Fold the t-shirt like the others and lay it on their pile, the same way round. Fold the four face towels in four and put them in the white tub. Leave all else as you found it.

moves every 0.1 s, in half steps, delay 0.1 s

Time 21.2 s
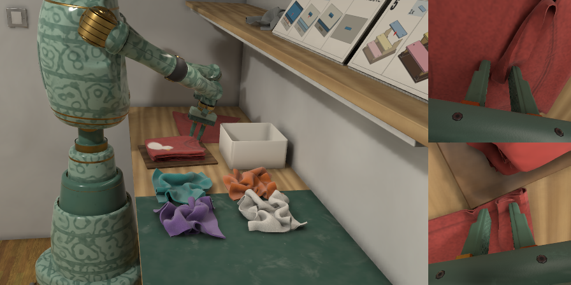C521 R497680716471595494406470484025e475594666 L503679797475597496405475484025e448606784

R526500504503500484500 L522498503502500488500
R528500504503500482500 L520498502502500486500
R525500506503500482500 L518500503502500486500
R524500505503500484500 L518498503502500488500
R522500503502500486500 L514498502502500488500
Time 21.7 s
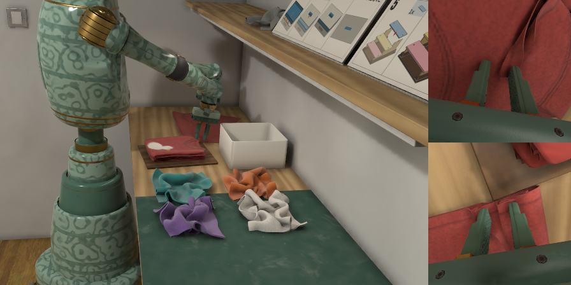C521 R504680717485599497403485483025e477593664 L508679798486599498402486483025e447607785

R518498501503502489500 L510498501503500490500
R512498502502500492500 L506498502502500494500
R508498502501500496500 L504498501
R502500501501500498500
hold
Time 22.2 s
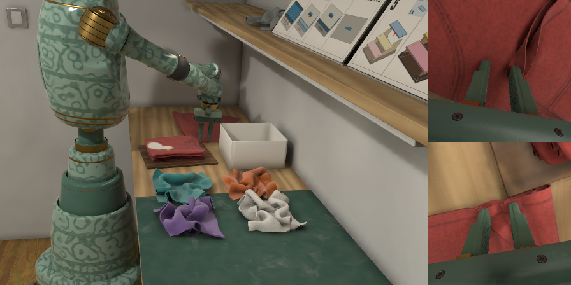C521 R507680718491600498402491483025e478593663 L510679798490600499402490483025e446607786

hold
hold
hold
R506484502499500496503 L506486500500500494503
R511464503501500490506 L513468500501500490505
R517446505502500488500 L519452499502500488500
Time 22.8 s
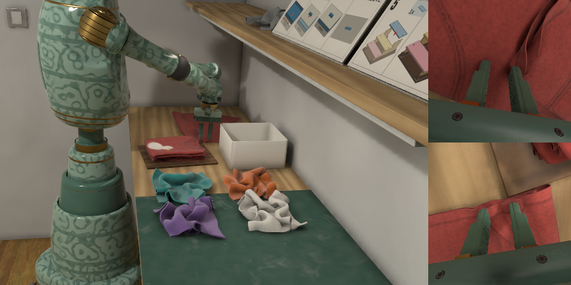C521 R508678718493600498402493483031e480591660 L511677798493600499402493483030e444608788

R523432507503500489500 L523438501502498488500
R527422506 L526426504500498492500
R528416504501500498500 L526422504
R530412505 L526418504
R530416505 L526416504
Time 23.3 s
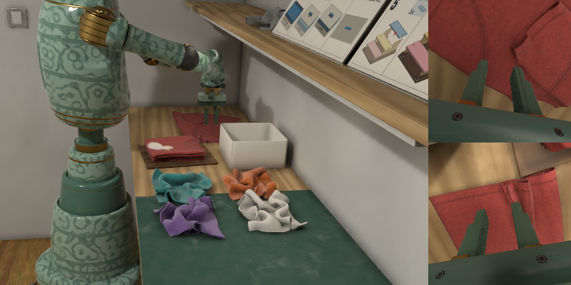C521 R514658720500600500401500483031e487579656 L518659799500600500402500482030e446603791

R530420505 L524416503
R528428504e506464508 L520424504
R524440503e502474507 L516438503
R516456503 L512454502
R508478500 L506476500
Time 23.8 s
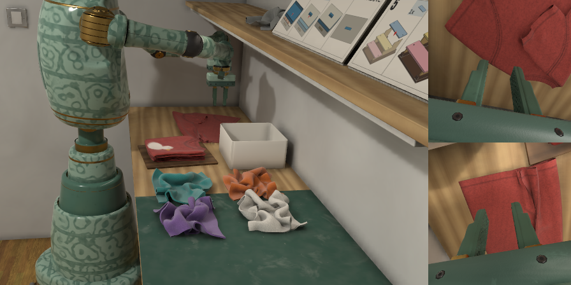C521 R522639721500600500401500483031e488569658 L523640800500600500402500482030e452595791

R502492501
hold
hold
R498500499
R498510499e502502501 L498508499e499512502
R500524500e508512500 L498524499e500526506
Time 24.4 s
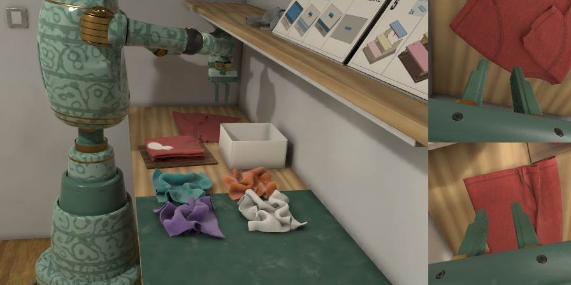C521 R522638721500600500401500483031e488569658 L524638800500600500402500482030e453596791

R500538500e511526497 L500540500e498540512
R501550498e513536498 L502550501e500544515
R501552498e513538498 L500550500e500546513
R498546499e513536498 L498544499e500544513
R498538499e514532496 L498540499e500540515
